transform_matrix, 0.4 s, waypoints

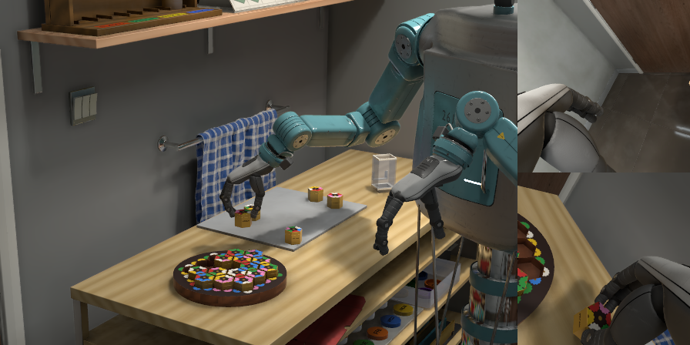R 395 -425 96, 2 -1 -100, 80 -60 2, 32, tips 15 23 124, 21 70 125, 4 71 125. L 412 216 258, 0 0 -100, -100 0 0, 96, tips 15 12 123, 21 -106 124, 4 -106 125. Base. Camera 1230 1255 767, -44 -85 -29, -89 46 0
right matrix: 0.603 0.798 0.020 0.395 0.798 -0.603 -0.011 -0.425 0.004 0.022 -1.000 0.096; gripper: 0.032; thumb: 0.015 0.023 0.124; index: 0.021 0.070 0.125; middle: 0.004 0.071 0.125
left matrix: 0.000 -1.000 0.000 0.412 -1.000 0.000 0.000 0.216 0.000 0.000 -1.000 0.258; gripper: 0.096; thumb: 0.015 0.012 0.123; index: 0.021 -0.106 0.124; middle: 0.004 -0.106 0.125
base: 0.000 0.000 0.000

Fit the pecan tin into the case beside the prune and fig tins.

right matrix: 0.901 0.435 0.006 0.444 0.435 -0.900 -0.016 -0.358 -0.001 0.017 -1.000 0.109; gripper: 0.018; thumb: 0.016 0.036 0.122; index: 0.021 0.062 0.123; middle: 0.004 0.066 0.124
left matrix: 0.000 -1.000 0.000 0.413 -1.000 0.000 0.000 0.216 0.000 0.000 -1.000 0.258
